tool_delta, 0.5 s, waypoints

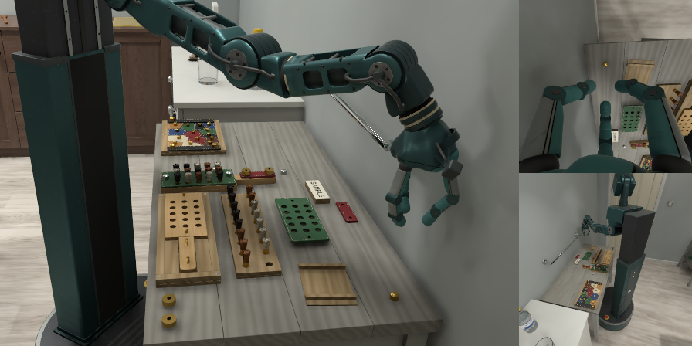R 267 399 708, 0 100 0, -92 0 40, 34, tips 0 -26 153, 22 13 153, -22 13 153. Base. Camera 576, 2 43 90, 100 -5 0

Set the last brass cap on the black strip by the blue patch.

R499500625500500500499t500501499i500500500m500500499 B500500500
